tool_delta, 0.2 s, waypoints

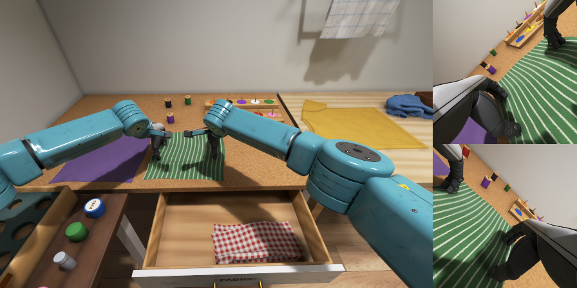R -5 446 506, 0 100 0, -1 0 100, 61, tips 15 9 125, 21 85 125, 4 85 125. L -196 446 501, 0 100 0, 1 0 -100, 61, tips 15 -9 124, 21 -85 125, 4 -85 125. Base. Head 0 40. Camera 1261, 0 64 76, 100 0 0

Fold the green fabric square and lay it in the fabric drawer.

R500500502500500500498t500503500i500497500m500498500 L501500503500500500498t500497500i500503500m500502500 B500500500
